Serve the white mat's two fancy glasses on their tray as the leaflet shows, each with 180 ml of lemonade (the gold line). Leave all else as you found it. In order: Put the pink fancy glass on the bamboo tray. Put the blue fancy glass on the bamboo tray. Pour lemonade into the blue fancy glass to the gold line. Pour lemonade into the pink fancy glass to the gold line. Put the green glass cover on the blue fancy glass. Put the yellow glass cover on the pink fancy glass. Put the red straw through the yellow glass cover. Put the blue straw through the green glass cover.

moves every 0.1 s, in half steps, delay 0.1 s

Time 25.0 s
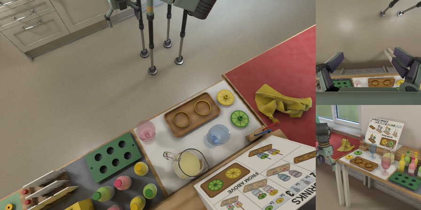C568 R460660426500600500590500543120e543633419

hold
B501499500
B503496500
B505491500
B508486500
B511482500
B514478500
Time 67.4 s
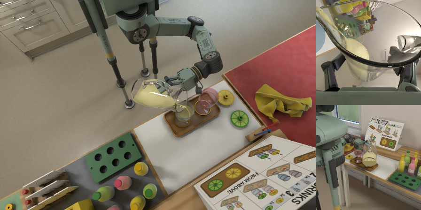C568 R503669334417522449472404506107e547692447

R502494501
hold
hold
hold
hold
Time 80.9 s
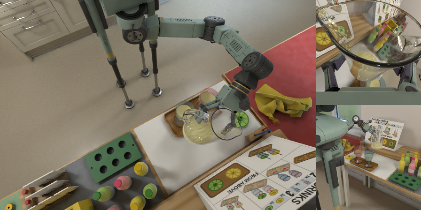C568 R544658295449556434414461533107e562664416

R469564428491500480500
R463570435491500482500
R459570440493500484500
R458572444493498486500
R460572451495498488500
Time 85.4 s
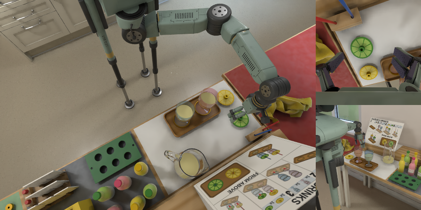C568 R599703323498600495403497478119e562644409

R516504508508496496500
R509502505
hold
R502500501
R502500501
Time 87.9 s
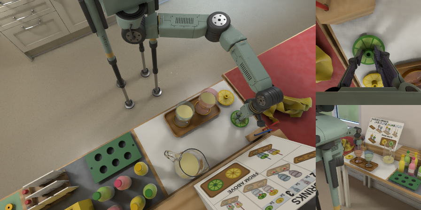C568 R602719325500600500403500475027e562651406

hold
hold
hold
hold
hold
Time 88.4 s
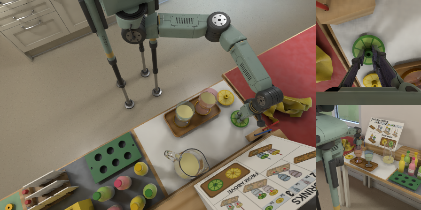C568 R602719325500600500403500475020e562651406

R500490500
R498476499
R496454499
R493434496
R477420486
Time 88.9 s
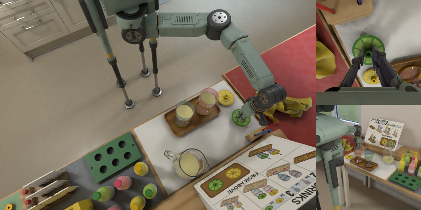C568 R602712325500600500403500475019e562648406

R461414475500500500500
R447414469
R440418469
R435426472
R424430476
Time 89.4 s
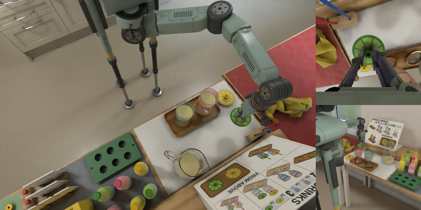C568 R590690318500600500403500475019e560637404

R416438485
R411446494
R404454503
R400464511
R399472518
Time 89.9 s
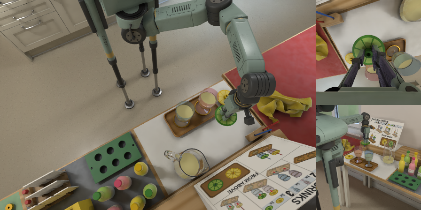C568 R566675316501600500403501475019e557627405

R401478522
R400482524
R397482524
R408486523
R419492519e502502501
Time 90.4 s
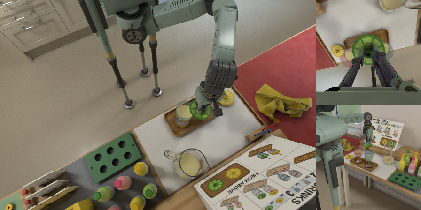C568 R540669322501600500403501475019e555620410

R442510514e512530495
R462528508e515536494
R482532503
R494526501
R500516500
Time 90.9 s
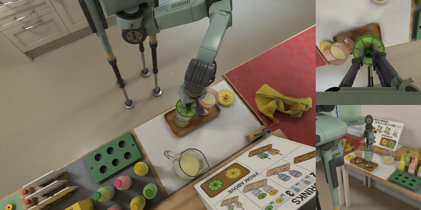C568 R528674325500600500403500475019e556624409

hold
hold
hold
R500510500
R502518501
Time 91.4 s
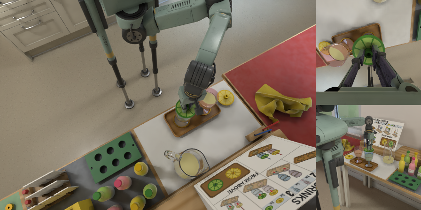C568 R528675325500600500403500475019e557625409

R502522501
R500518500
R500512500
hold
hold
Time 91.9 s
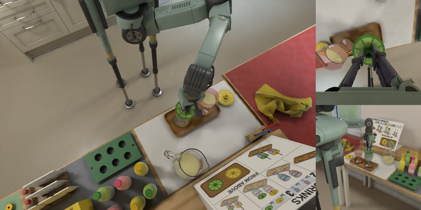C568 R528680325500600500403500475019e557627410

R500502500500500500522
hold
hold
hold
R500498500
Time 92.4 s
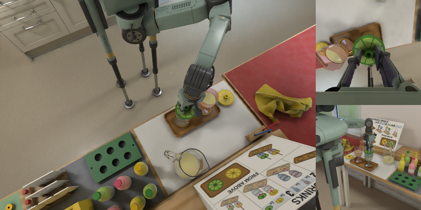C568 R528680325500600500403500475038e558627410

hold
R500498500
R500490500
R502478501
R506462502
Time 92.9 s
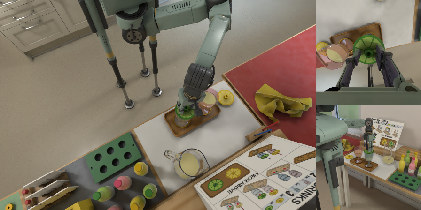C568 R528678325500600500403500475042e557627410

R513454506
R534462515
R555478525
R576490534
R591494541
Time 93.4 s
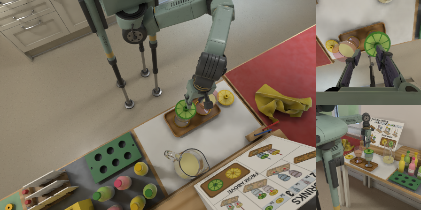C568 R537670329500600500403500475042e556624414

R594494544
R598494545
R595500545
R594510544
R591526544
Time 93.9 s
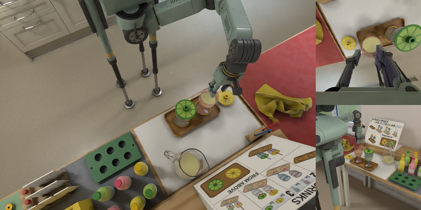C568 R562669341499600500403499475042e557628427

R586544543
R572564539
R560578534
R547588528
R536592522
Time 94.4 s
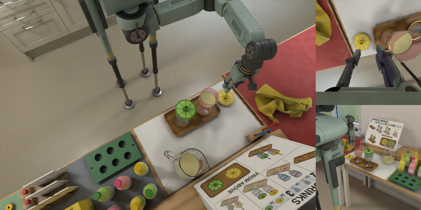C568 R582684351499600500403499475042e557637436

R529586519
R523574516
R515548510
R508526506
R503514503
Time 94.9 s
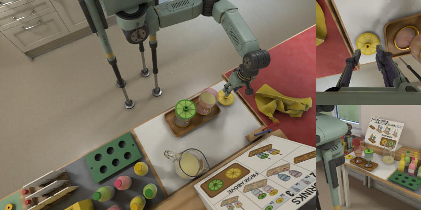C568 R588702355500600500403500475042e558647440

R502506501
hold
hold
R500506500
R500518500
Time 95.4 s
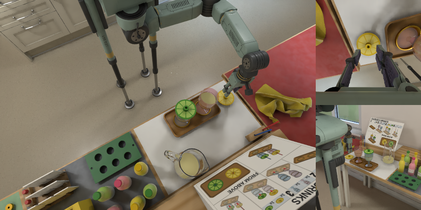C568 R589704355500600500403500475042e558648440

R500534500
R502546501
R500552500
R500548500e500532503
R500538500
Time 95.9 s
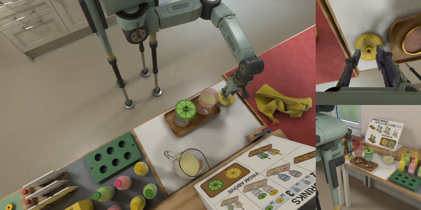C568 R589714356500600500403500475042e558653440

R500524500
R500510500
hold
hold
R500500500500500500470
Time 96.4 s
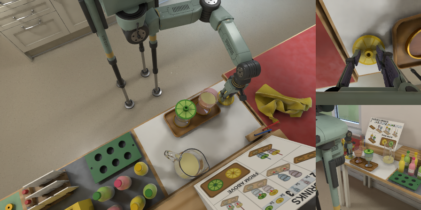C568 R589719355500600500403500475042e558656440

hold
hold
hold
hold
hold
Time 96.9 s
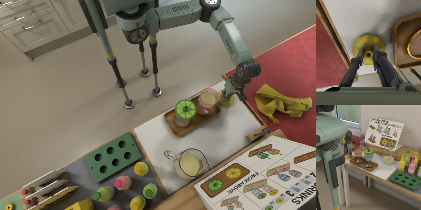C568 R589719355500600500403500475020e558656440

hold
hold
hold
hold
R500498500
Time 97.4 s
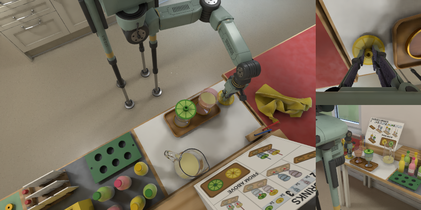C568 R589719355500600500403500475019e558656440

R500490500
R500478500
R500458500
R503436500
R507416495
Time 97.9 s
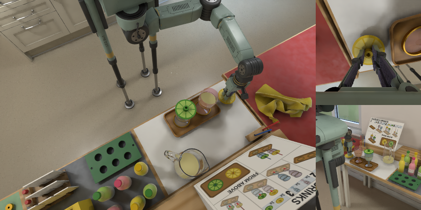C568 R589712355500600500403500475019e558654440

R508404494
R505398488500500500500
R496400483
R479406478
R461416475
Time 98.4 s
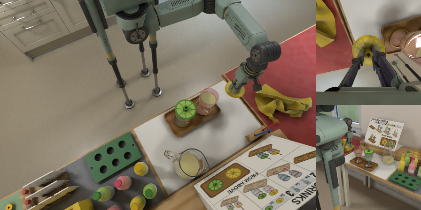C568 R589687353500600500403500475019e558641437

R441430471
R423442470
R413460470
R411470470
R415480474
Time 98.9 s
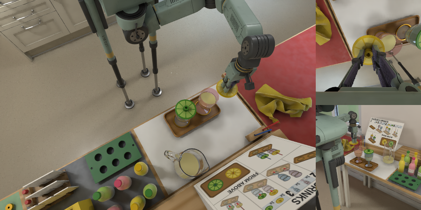C568 R571671345501600500403501475019e556631432

R430490478
R449510484
R469528490
R485532496
R496522499
